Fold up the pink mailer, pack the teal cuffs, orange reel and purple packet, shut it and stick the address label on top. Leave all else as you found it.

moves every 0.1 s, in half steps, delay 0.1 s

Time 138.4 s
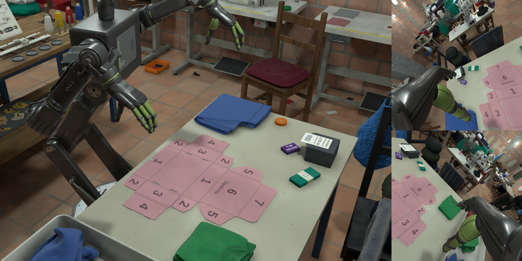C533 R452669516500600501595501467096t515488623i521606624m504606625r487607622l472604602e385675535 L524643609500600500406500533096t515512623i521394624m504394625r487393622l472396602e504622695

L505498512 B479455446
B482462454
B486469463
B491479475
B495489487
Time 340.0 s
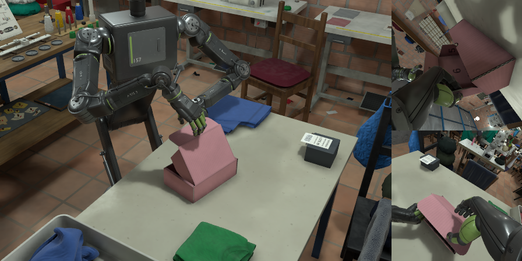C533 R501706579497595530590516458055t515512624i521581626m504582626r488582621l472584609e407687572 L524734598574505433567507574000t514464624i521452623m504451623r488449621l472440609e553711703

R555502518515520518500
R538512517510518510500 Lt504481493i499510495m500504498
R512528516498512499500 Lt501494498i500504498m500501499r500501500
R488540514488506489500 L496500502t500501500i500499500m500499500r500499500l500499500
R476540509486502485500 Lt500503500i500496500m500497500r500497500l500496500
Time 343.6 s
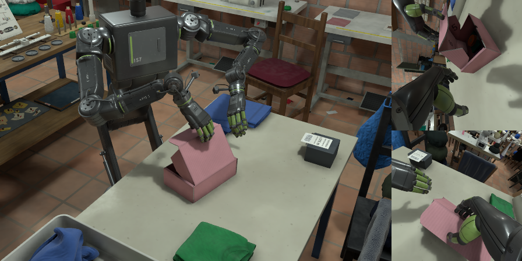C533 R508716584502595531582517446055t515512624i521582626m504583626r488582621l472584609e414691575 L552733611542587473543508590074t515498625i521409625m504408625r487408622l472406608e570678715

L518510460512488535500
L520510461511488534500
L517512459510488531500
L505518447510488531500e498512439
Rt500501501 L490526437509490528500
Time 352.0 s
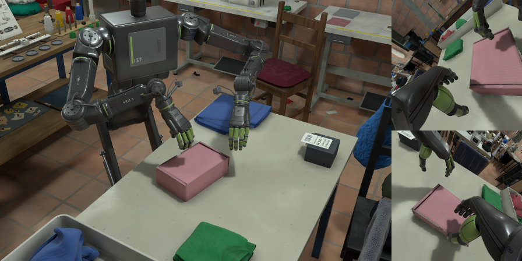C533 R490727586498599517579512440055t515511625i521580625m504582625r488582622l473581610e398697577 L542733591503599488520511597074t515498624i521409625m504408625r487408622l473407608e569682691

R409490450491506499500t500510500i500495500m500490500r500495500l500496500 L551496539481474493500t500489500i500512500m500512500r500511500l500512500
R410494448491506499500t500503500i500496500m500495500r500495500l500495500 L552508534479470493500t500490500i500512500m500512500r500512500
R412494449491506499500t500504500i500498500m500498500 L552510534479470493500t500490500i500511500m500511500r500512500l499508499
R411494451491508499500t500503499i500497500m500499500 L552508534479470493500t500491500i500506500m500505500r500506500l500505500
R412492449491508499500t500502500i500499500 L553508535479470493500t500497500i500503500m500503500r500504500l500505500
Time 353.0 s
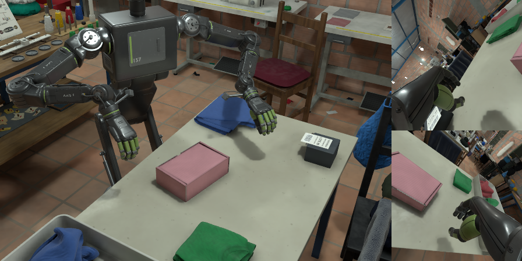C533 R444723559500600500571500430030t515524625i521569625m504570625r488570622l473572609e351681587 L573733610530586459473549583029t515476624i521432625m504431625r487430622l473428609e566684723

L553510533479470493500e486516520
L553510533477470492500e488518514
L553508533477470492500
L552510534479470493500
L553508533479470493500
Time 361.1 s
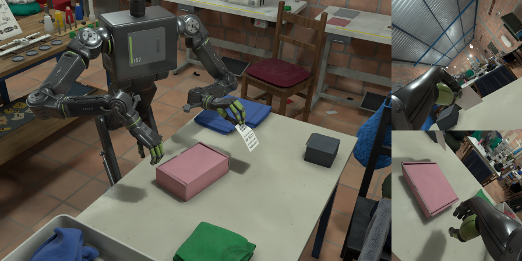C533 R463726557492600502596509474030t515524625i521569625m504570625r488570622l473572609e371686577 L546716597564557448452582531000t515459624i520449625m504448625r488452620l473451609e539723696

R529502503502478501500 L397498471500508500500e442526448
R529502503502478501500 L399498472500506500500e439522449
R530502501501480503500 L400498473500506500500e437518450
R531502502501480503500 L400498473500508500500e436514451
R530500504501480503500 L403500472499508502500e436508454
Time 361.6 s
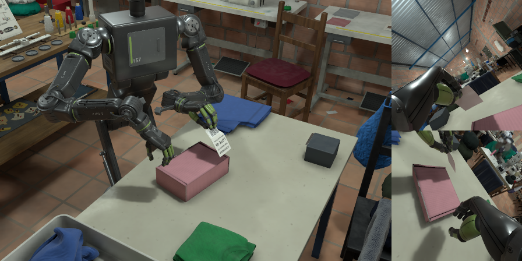C533 R472728557489599501599511496030t515524625i521569625m504570625r488570622l473572609e380687574 L515716588560557444454582534000t515459624i520449625m504448625r488452620l473451609e523730682

R529500503501480503500 L414506473499506502500i500510495e441504462
R531502502501478503500 L431516479500504500500e451502472
R531502502501478503500 L462536485e474504492
R531500502501480503500 L491550492e494504506
R531502502501480503500 L503550499
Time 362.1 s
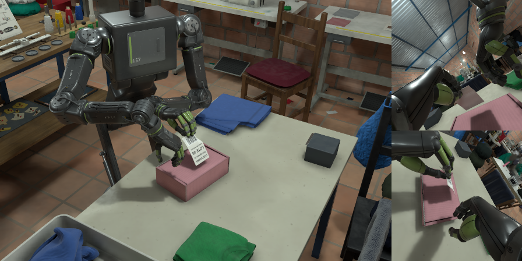C533 R480729556486599500598514516030t515524625i521569625m504570625r488570622l473572609e391687572 L497722582558557442455582536000t515459624i521449625m504448625r488452620l473451609e509731674

R531502502501480503500 L500546504
R529502503501480503500 L495542509
R526500503501480503500 L492540509
R524500502501482503500 L493536508
R521500503501486503500 L493532508
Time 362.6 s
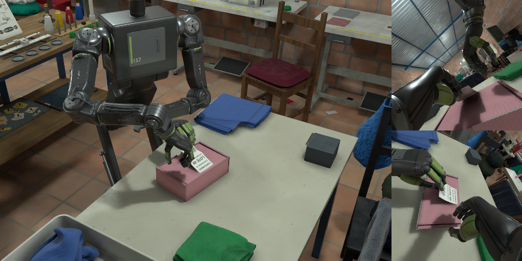C533 R487730556484599498593516534030t515524625i521569625m504570625r488570622l473572609e403686572 L497734583558557442456582536000t515459624i521449625m504448625r488452620l473451609e508733677

R517500503501488503500 L492530509
R514500504499492502500 L492526509
R521504519500496500500 L496516507
R530510536
R543516550e528506507
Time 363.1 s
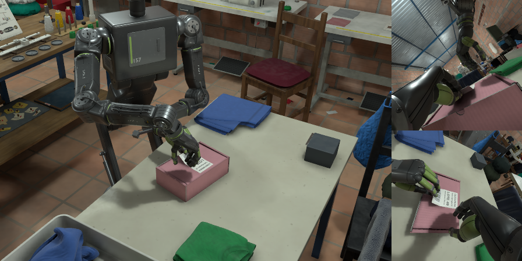C533 R493731558482598498589517541030t515524625i521569625m504570625r488570622l473572609e411686572 L495741584558557442456582536000t515459624i521449624m504448625r488451621l473451609e506734679

R547518555
R539518545
R526522531
R513526517
R506528513
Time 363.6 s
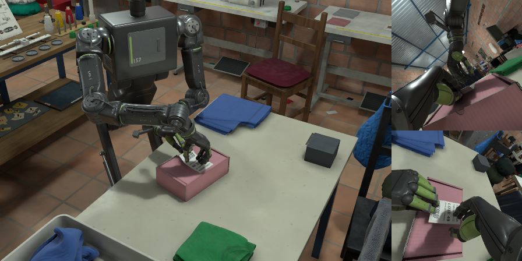C533 R502736568482598498589517541030t515524625i521569625m504570625r488570622l473572609e418688575 L495741584558557442455582536000t515460624i521449624m504448625r488451621l473451609e506734679

R502530508
R501526505
R500514504
hold
hold
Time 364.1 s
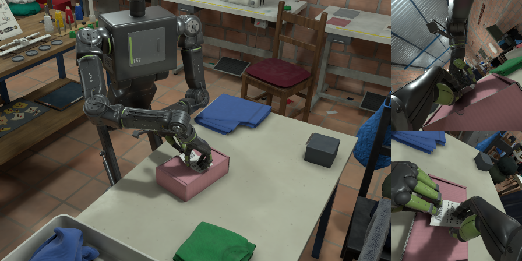C533 R503743570483598498590517541030t515524625i521569625m504569625r488570622l473572609e418692576 L495741584558557442455582536000t515460624i521449624m504448625r488451621l473451609e506734679

hold
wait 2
R501500503 L503498502
hold
hold
R501498503
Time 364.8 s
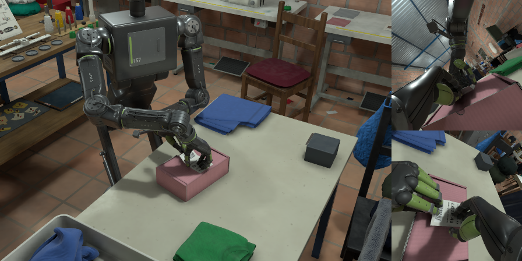C533 R503743570483598498590517541030t515524625i521569625m504569625r488570622l473572609e418692576 L495741584558557442456582536000t515460624i521449624m504448625r488451621l473451609e506734680

hold
R501500503m500501501
R501502503 Lt500488495i499508496r500502499
R501506503
Rm500502501
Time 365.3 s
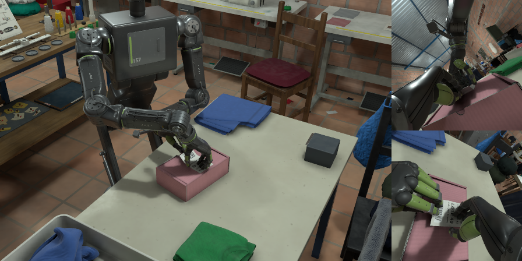C533 R503743570483599498590516541029t515524625i521568625m504568625r488570622l473572609e418692577 L495741584558557442455582536000t515460624i521449624m504448625r488451621l473451609e506734679

R499506502499500502500i500502501m500503501
hold
Rm500504501
Ri499504500 Lt500491497i499506498m500504498
Rm500504501 L502496501t500497499i500502499m500501499r500501500
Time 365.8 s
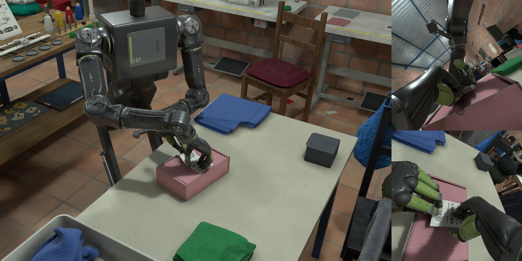C533 R503743571483599498590516541029t515524625i521567625m504568625r488570622l473572609e419692577 L495741584558557442456582536000t515460624i521450624m504449625r487451620l473451609e506734679

L502494501t500501500i500499500m500499500r500499500l500499500
Ri500504501m500504502 L502492501t500503500i500497500m500497500r500496500l500496500
L502492501t500505500i500495500m500495500r500494500l499495500
Rm500505502 L503492499t500512500i500488501m500489500r500486501l499485501
L503492499t500513500m500489500r500488501l500488500
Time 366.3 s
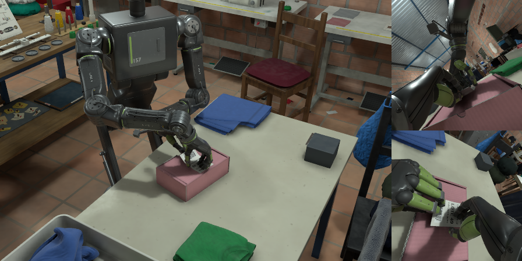C533 R503743570483599498590517541029t515524625i521568625m504568625r488570622l473572609e419692577 L496740584558557442455582536005t515465624i521445624m504444625r487446621l472446609e506734679

L502492501t500511500i500492501r500491501l500492500
Ri501504501 Lt500507500l500495499
L494496506t500503500
Rm499506502 L489496512t500501500e502498501
Ri500505501 L485496514t500499500
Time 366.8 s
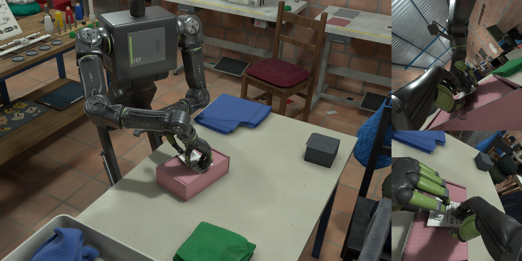C533 R503743570483599498590516541030t515524625i521569625m504569625r488570622l473572609e419692577 L496739584558557442455582536028t515478624i521435625m504435625r487435622l472433609e506734679

Ri500504501 L484496516t500498500
L487498515t500495500
L488498514t500495500
L486496517t500496500
L484494523
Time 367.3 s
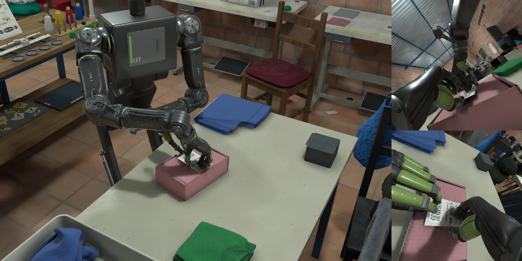C533 R503743571483599498590516541031t515524625i521570626m504569625r488570622l473572609e419692577 L492738588558557442455582536023t515473624i521435625m504435625r487435622l472432609e505734680

Ri500503501m500505503 L488488537
L499482550501500503500t500503500i500496500m500496500r500496500l500496500
L532482557504500505500
Ri500502500 L567482557506500506500e566496554
L586482554507500508500e580488558
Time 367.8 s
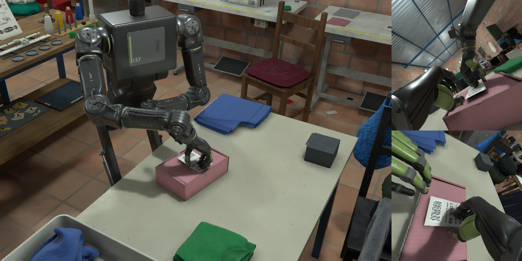C533 R503743571483599498590516541031t515524625i521570626m504569626r488570622l473572609e419692577 L492735598557559443454581537027t515474624i521432625m504432625r487432622l472429609e508735688

Rm500506502 L593484551508500509500t500506500i500494500m500495500r500494500l500494500e581480560
L594486545512500511500e578474557
L596486537511500513500e578466552
Rm500507502 L600488530513500514500e579458550
Ri500501500 L602488527513502514500e579448548
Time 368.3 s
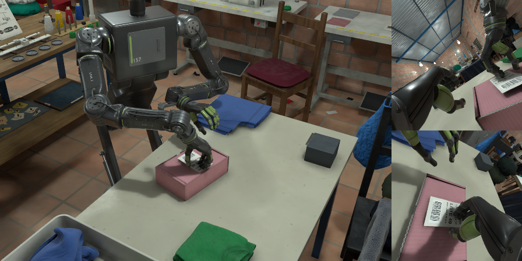C533 R504743571483599497590516541030t515524625i521570626m504568625r488570622l473572609e419692577 L519731611549571449446571545039t515480624i521426625m504426625r487425622l472423609e529729703

Rm500507502 L602488524513502514500e579440548
Rm500508502 L601490526514500515500e575430546
L599490525515500513500e571424545
L591490522514500512500e564420541
Rm499508502 L574490520510500510500e546430536
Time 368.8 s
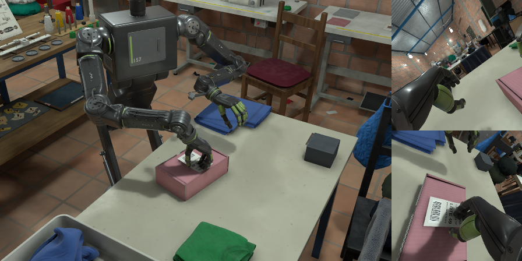C533 R504743571483599497590517541030t515524625i521570625m504568625r488570622l473572609e419692577 L547729618538583459438556555040t515481624i521426625m504426625r487425622l472423609e550712716

L554492515507500508500
Ri499500500m499508502 L527496509504500505500
Rm500508502
hold
hold
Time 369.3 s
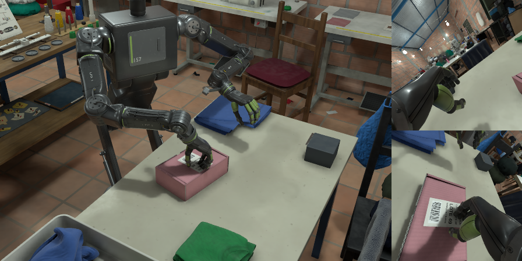C533 R504743571483598497590517541030t515524625i521570625m504569625r488570622l473572609e419692577 L557728620533586462435550557040t515481624i521425625m504426625r487425622l472423609e558700722

Rm500508503
Ri501500500
L496500500
hold
hold
hold
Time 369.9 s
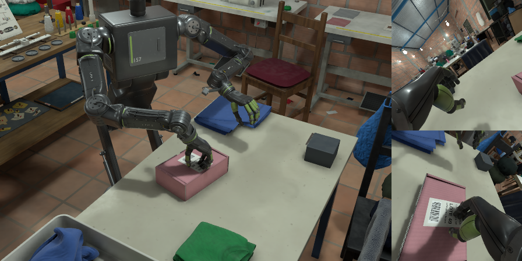C533 R504743571483598497590517541030t515524625i521569625m504569625r488570622l473572609e419692577 L556729620534586462435550557040t515481624i521425625m504426625r487425622l472423609e558700722

R502506504
R517506507
R530506512m500509504
R535508515m500510504
R518508506i499502501
R490508485m499512504
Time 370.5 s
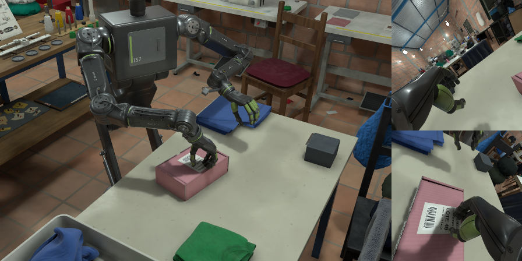C533 R508743572483598497590517541029t515524625i521568625m504567625r488570622l473572609e424691578 L556729620534586462435550557040t515481624i521425625m504426625r487425622l472423609e558700722

R469506466m499513504
R459506455i500501500m499511503
R455508470i500499499
R457508498m499502502
R458506522m499498501
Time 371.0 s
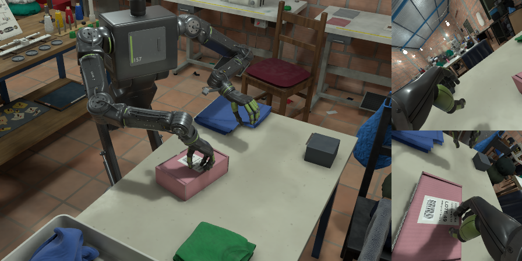C533 R504742567484599497590515542035t515524625i521570626m504579627r488570622l473572609e420691577 L556729620534586462435550557040t515481624i521425625m504426625r487425622l472423609e558700722

R457506531m500496500 L497496501
R476504534m501495500
R504502537m501495499
R526502538m501496499 L499498502
R533504540m501497499
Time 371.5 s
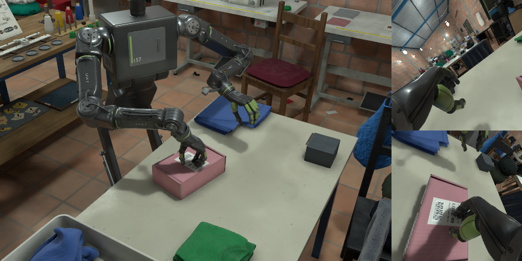C533 R499743574483598497590517541032t515524625i520569625m504572627r488570622l473572609e413693576 L556728620534586462435550557040t515481624i521425625m504426625r487425622l472423609e558700722

R516504537
R487504534
R468504532
R460502533m500503501
R460502518
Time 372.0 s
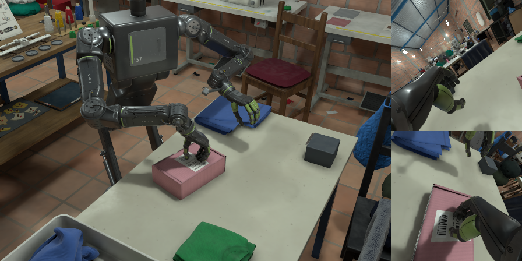C533 R501743583483598497590517541029t515524625i520569625m504567625r488570622l473572609e413696577 L556729620533586462435550557040t515481624i521425625m504426625r487425622l472423609e558700722

R459500488
R459500467m500502501
R460500461
R469500470
R481502485m499501500
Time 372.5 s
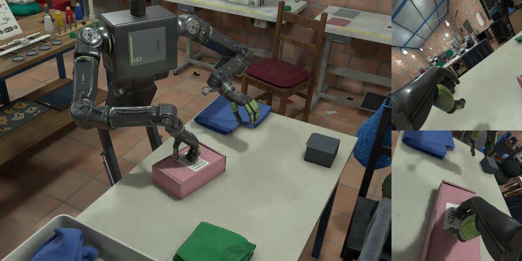C533 R491743581483598497590517541030t515524625i520569625m504570625r488570622l473572609e404696576 L556729620533586462435550557040t515481624i521425625m504426625r487425622l472423609e558700722

hold
hold
R497500498
R498484499t500495500i501505501m500507501r500505500l500505500
R497458498m500508501
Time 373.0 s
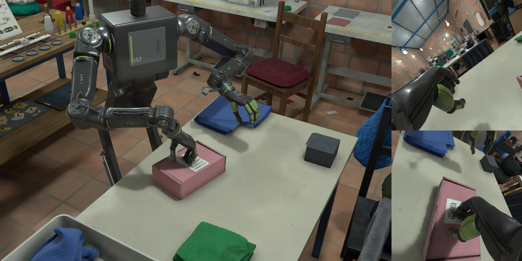C533 R489744579483598498589517541030t515524625i520569625m504570625r488570622l473572609e403696576 L556729620533586462435550557040t515481624i521425625m504426625r487425622l472423609e558700722

R487438495499506497500t500489500i500511500m500511500r500511500l500511500
R470438488499518497500t500484500i500516500m500514500r500516500l500514500
R457450482498530496500
R449472480499536495500
R444486477499538495500l500502499
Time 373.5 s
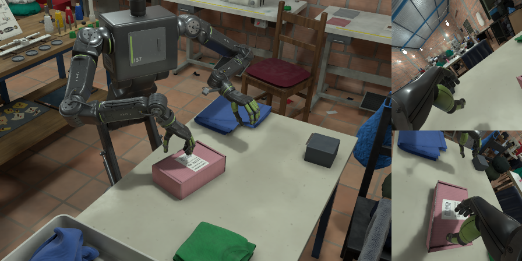C533 R484731576484599498594516530065t515507625i521587626m504588626r487587622l472589609e396691574 L556729620533586462435550557040t515481624i521425625m504426625r487425622l472423609e558700722

R445490475497540494500
R446490478497538494500
R446490478496538495500
R446490478498538496500
R447490479499538495500
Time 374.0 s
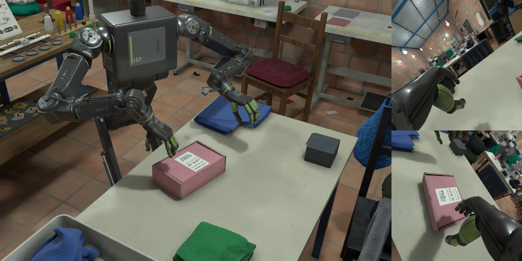C533 R470728570489599501599511494069t515504625i521589626m504589626r487589622l473588610e377690577 L556728620534586462435550557040t515481624i521425625m504426625r487425622l472423609e558700722

R446490478497538494500
R446490478497538494500
R447490479499540495500
R447490479498538496500
R446490478496538495500
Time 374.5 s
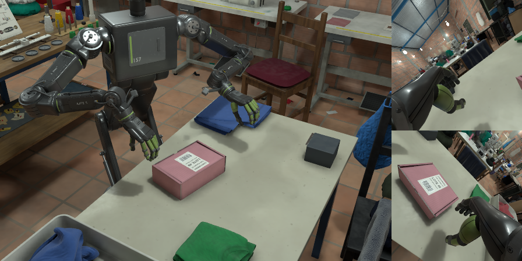C533 R457726564495600502592505462069t515504625i521589626m504589626r487589622l473588610e361687582 L556728620534586462435550557040t515481624i521425625m504426625r487425622l472423609e558700722

R447490479496538495500
R454490483499534495500
R466492487499526497500
R477494492498516499500
R490498497498506499500
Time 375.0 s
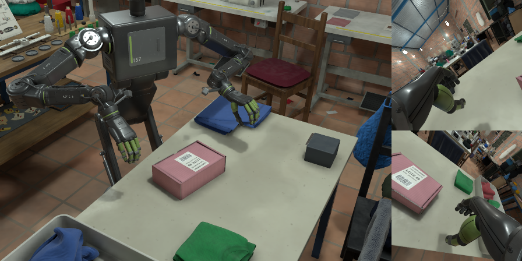C533 R444724558500600501573500431069t515504625i521589626m504589626r487589622l473588610e350682588 L556728620534586462435550557040t515481624i521425625m504426625r487425622l472423609e558700722

hold
hold
hold
hold
hold
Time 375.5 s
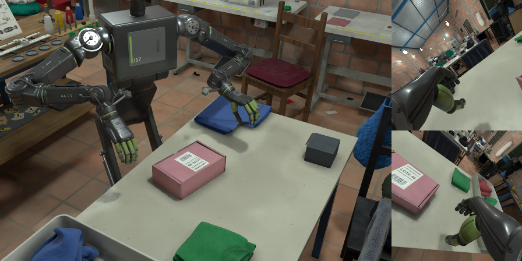C533 R443724558500600500571500429069t515504625i521589626m504589626r487589622l473588610e349681588 L556728620534586462435550557040t515481624i521425625m504426625r487425622l472423609e558700722

hold
hold
hold
hold
hold
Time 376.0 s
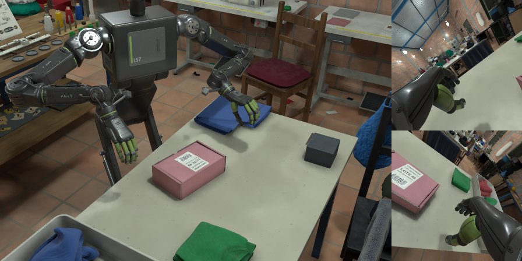C533 R443724558500600500571500429069t515504625i521589626m504589626r487589622l473588610e349681588 L556728620534586462435550557040t515481624i521425625m504426625r487425622l472423609e558700722

done
